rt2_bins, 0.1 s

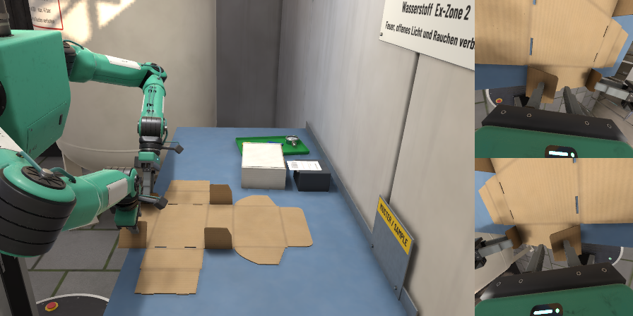R 367 -77 63, -1 52 -85, 0 -85 -52, 40. L 368 90 63, -1 -53 -85, 0 -85 53, 41. Base. Camera 620 -969 647, 2 92 -40, 100 -2 2

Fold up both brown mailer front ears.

0 127 132 120 128 128 128 172 127 124 120 128 128 128 172 128 128 128
